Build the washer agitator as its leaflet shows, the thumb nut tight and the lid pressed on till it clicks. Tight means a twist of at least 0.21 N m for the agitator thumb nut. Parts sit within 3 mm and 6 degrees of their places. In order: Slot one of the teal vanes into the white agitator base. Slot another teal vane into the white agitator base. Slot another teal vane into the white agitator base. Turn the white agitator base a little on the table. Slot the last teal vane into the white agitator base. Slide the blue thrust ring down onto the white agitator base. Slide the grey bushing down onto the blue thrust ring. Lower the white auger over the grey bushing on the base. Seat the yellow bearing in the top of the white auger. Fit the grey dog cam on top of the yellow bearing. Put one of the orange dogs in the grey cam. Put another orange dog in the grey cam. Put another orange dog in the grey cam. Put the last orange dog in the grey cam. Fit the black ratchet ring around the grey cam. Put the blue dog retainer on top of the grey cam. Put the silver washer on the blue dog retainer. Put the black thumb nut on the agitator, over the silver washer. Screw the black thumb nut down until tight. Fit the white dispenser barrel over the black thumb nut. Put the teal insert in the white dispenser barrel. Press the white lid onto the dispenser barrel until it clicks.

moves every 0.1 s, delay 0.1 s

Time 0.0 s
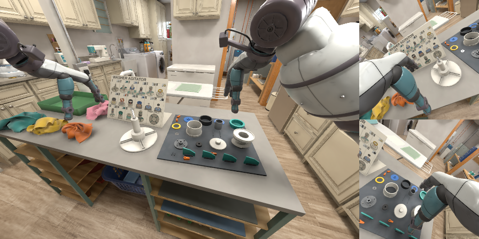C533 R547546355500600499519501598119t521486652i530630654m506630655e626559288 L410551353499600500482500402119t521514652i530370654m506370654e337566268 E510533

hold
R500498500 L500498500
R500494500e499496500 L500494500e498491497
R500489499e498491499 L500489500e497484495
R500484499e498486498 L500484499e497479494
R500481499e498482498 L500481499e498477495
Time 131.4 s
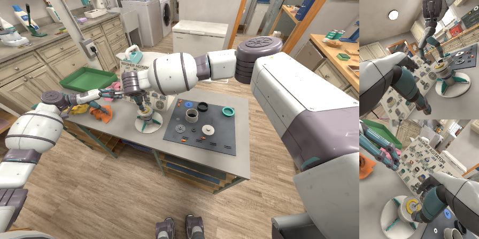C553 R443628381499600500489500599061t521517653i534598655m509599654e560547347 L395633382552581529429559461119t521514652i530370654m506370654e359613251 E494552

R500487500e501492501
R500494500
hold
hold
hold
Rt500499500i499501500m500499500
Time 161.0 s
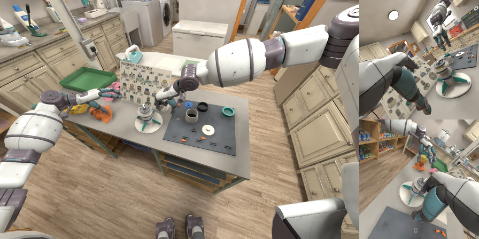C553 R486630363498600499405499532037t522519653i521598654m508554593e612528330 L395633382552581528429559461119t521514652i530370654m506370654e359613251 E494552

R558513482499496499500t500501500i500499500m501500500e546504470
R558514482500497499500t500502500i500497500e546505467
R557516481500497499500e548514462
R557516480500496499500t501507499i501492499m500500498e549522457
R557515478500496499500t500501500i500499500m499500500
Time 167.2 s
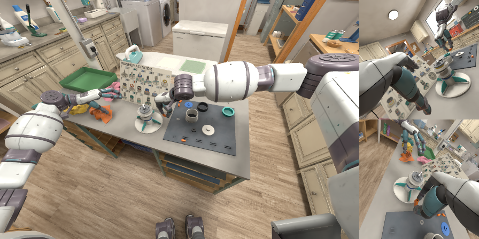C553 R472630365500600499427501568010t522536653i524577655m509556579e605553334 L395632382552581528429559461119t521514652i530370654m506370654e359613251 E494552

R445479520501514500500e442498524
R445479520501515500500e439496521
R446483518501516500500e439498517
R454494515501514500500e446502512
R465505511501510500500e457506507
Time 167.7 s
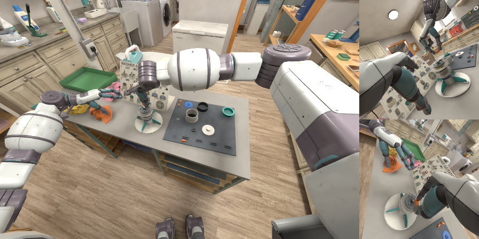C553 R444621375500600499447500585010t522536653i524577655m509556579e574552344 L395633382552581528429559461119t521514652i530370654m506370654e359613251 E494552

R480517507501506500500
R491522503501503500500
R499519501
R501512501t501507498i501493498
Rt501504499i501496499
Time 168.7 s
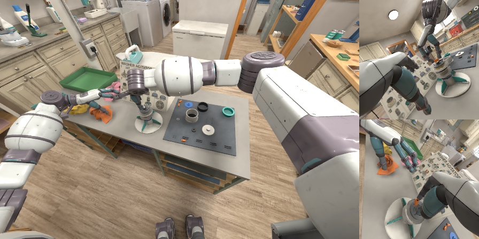C553 R438630377500600500452500588010t522535653i523577655m509555582e567558345 L395633382552581528429559461119t521514652i530370654m506370654e359613251 E494552

R501501500500503500500
R501503500499506500500
R501504500499508500500
R502504501500509500500e493501501
R502504501500509499500
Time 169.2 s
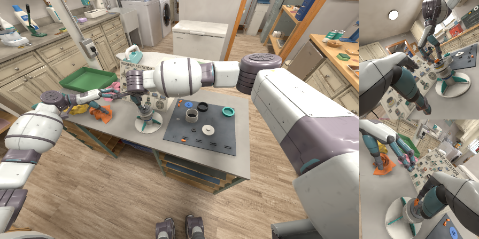C553 R439631377500600499462501593010t522535653i523577655m509555583e565559345 L395632382552581528429559461119t521514652i530370654m506370654e359613251 E494552

R501503501500507499500
R500502500500504500500
R500501500500502500500
hold
hold
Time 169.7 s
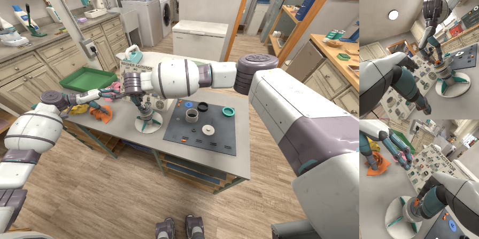C553 R439632378500600499469501595010t522535653i523577655m509555583e563560345 L395632381552581528429559461119t521514652i530370654m506370654e359613250 E494552

hold
R500501500
R500502500499499499500
R500504500
R500505501
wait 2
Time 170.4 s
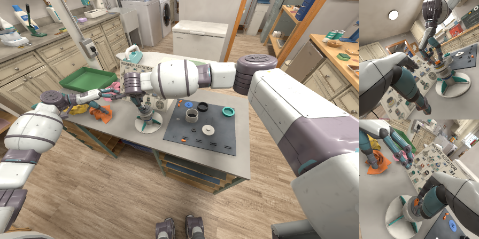C553 R439633378501600498468502595010t522535653i523577655m509555583e563560345 L395632381552581528429559461119t521514652i530370654m506370654e359613250 E494552

hold
hold
R500502500
R500504500
R500505500
R500504500
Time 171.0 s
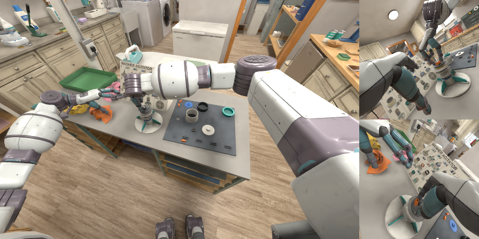C553 R439634378501600498468502595010t522535653i523577655m509555583e563561345 L395632381552581528429559461119t521514652i530370654m506370654e359613250 E494552

hold
hold
R500500500
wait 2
Rt500502500i501498500
Rt500501500i500499500
Rt500499500i500501500
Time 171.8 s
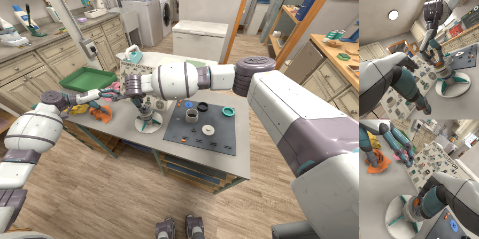C553 R439635378501600498468502595011t522535653i524578655m509555583e563561345 L395632381552581528429559461119t521514652i530370654m506370654e359613250 E494552

hold
Rt500499500i500501500
Rt500498500i499502500
Rt500496500i499504500
Rt500497500m500500502
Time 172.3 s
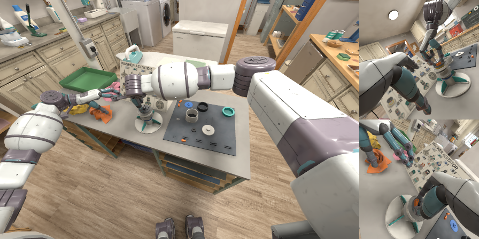C553 R439635378501600498468502595014t522533653i523580655m509555583e563561345 L395632381552581528429559461119t521514652i530370654m506370654e359613250 E494552

Rt500499500i500504500m500500503
Rt500501500
Rm500500503
Rm500500503
hold
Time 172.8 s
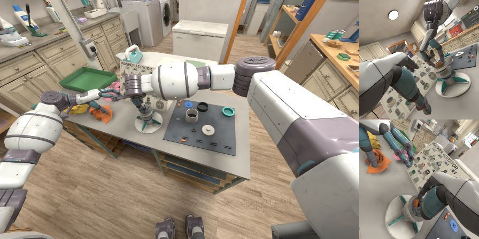C553 R439635378501600498468502595017t522532653i523585655m509554587e563561345 L395632381552581528429559461119t521514652i530370654m506370654e359613250 E494552

Rm500500503
Rm500500503
hold
R500498500m500500503
R500495500
R500489500
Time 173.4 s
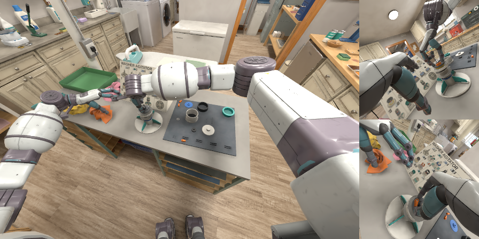C553 R439635378501600498468502595017t522532653i523585655m509554592e563561345 L395632381552581528429559461119t521514652i530370654m506370654e359613250 E494552

R500482500e501488501
R504477497500498500500e508484501
R511475492500494500500e518483500
R523483484500488500500e534488498
R534493477500481500500e549492493
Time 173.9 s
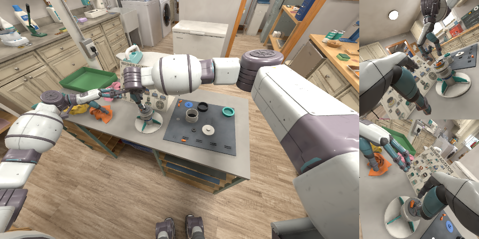C553 R442625376501600499463502593017t522532653i523585655m509554592e571554345 L395633382552581528429559461119t521514652i530370654m506370654e359614251 E494552

R544505472500477500500t500499500i500501499e560497488
R549512471500475501500e565499482
R552518471499474501500t500498500e566500478
R553521473499475500500t500499500i499501500e564499475
R553522475499476500500t500499500e559497473
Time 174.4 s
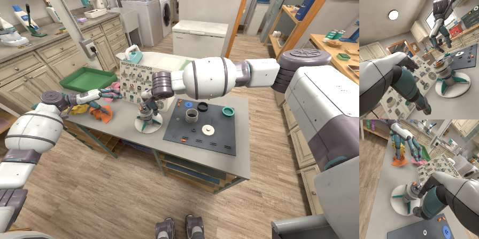C553 R466629361501600501427500569019t521530653i523585654m509554593e602553335 L395632382552581528429559461119t521514652i530370654m506370654e359613251 E494552

R553522475499477500500e555494471
R554520474499478500500t500499500i500501500e551490469
R553519471498479500500e547489469
R548520471498481501500t500499500i500501500e541490471
R540525474498484500500e530494477
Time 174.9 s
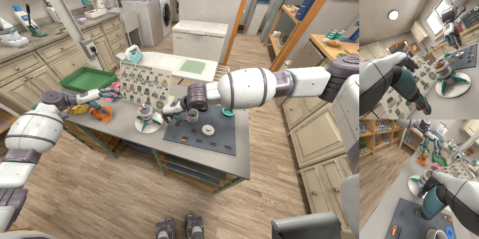C553 R494640347500600501406500535020t521530653i523586655m509554593e628550320 L395633382552581528429559461119t521514652i530370654m506370654e359614251 E494552

R529527482499488500500e518499485
R517527490499493500500
R508524495
R503515499499499499500
R501507500
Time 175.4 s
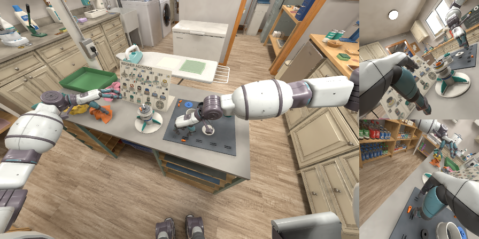C553 R505652340500600500402500521021t521529653i523587655m509554593e633552315 L395632381552581528429559461119t521514652i530370654m506370654e359613250 E494552

hold
hold
hold
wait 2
R500506500
R500512500
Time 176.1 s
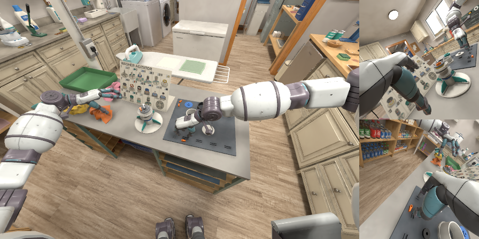C553 R505654340500600500402500521021t521529653i523587655m509554593e633552315 L395632382552581528429559461119t521514652i530370654m506370654e359613251 E494552

R501521501500499500500
R501526502
R501528501
R501524501
R501517500e496508501
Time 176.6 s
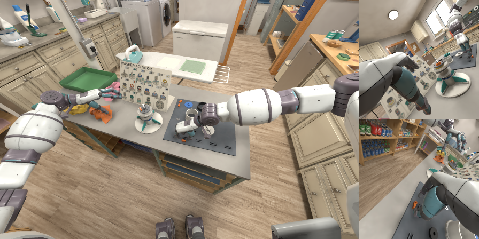C553 R505666340500600500402500520021t521529653i523587655m509554593e630559316 L395633381552581528429559461119t521514652i530370654m506370654e359613250 E494552

R500511500e497504501
Re499502501
R500502499
hold
Rt500502500i500499500
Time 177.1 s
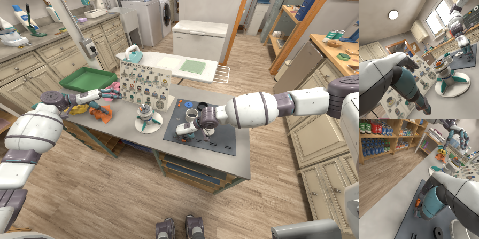C553 R506669340500600500402500520021t521529653i523587655m509554593e630560317 L395633381552581528429559461119t521514652i530370654m506370654e359613250 E494552

Rt500505500i500496500
hold
Rt500504500i500496500
Rt500504500i501496500
Ri501496500
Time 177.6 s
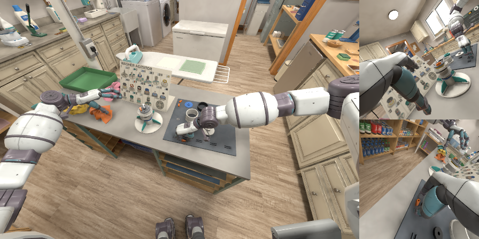C553 R505669340500600500402500520013t522535653i523582655m509554593e630560317 L395632381552581528429559461119t521514652i530370654m506370654e359613250 E494552

Rt500503500i501496500
Rt500501500i500499500
Rt500504499i500496499m500500498
Rt501508498i501493498m500499496
Ri501492498
Rt501509498i501491498m500500496
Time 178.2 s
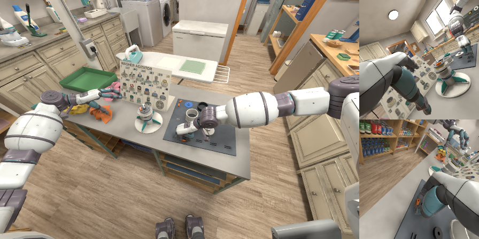C553 R505669340500600500402500520010t522537653i524580655m509554590e630560317 L395632381552581528429559461119t521514652i530370654m506370654e359613250 E494552

Rm500500496
Rm500500496
Rm500500496
hold
R500497500m500500496
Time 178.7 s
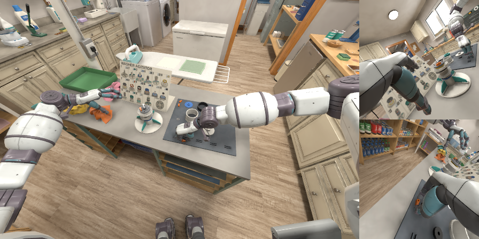C553 R505669340500600500402500520009t521537653i523579655m509554584e630560317 L395632381552581528429559461119t521514652i530370654m506370654e359613250 E494552

R499493501
R495486503500498500500m500501497
R489480506500496500500
R478473512500493500500
R468470518500490500500m500501499
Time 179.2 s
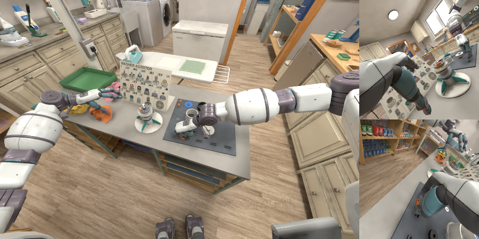C553 R502662342500600500401500516010t521537653i523579655m509555580e626555321 L395632382552581528429559461119t521514652i530370654m506370654e359613251 E494552

R459468523500487500500
R455469526499486500500
R453468526499485500500
R454467526500485500500e456496523
R454467526500485500500e455498521
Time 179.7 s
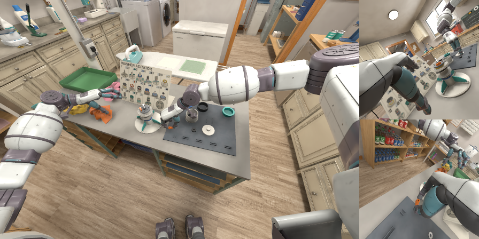C553 R480646355500600500400500491010t521537653i523579655m509556579e605547335 L395633381552581528429559461119t521514652i530370654m506370654e359613250 E494552

R453467527500485500500e453501519
R453469527500485500500e451504518
R454470527501485500500e449502516
R459476524500487500500e450502513
R464483520500489500500e454502510
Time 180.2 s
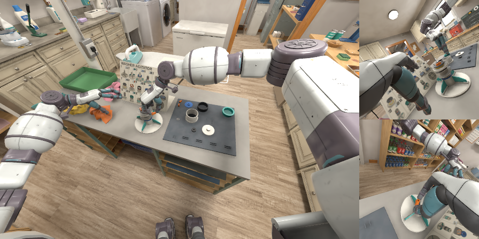C553 R456629369500600500407500464010t521537653i523579655m509556579e579549344 L395633382552581528429559461119t521514652i530370654m506370654e359613251 E494552

R475496515501492500500
R484505509501495500500
R493508505
R498507502
hold
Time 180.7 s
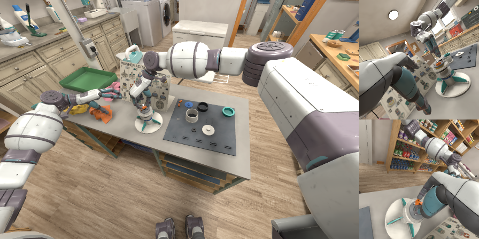C553 R446628375500600500411500455010t521537653i523579655m509556579e568552345 L395632381552581528429559461119t521514652i530370654m506370654e359613250 E494552

hold
hold
hold
hold
R500503500500501499500
R500505500500502498500
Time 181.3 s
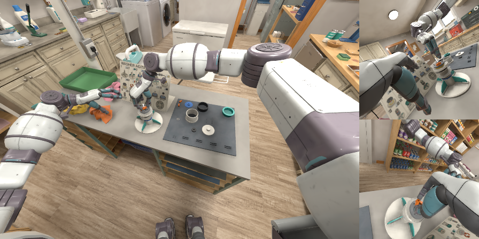C553 R446629375500600500411500455010t521537653i523579655m509556579e568552345 L395632381552581528429559461119t521514652i530370654m506370654e359613251 E494552

R499506500500503497500
R499505500500504497500
R499503500
hold
hold
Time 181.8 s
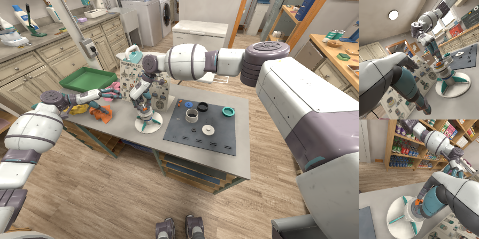C553 R446632375504600500409504459010t521537653i523579655m509556579e566551346 L395632382552581528429559461119t521514652i530370654m506370654e359613251 E494552

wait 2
R501501500
R501502500500500501500
R501504501
R500505501
hold
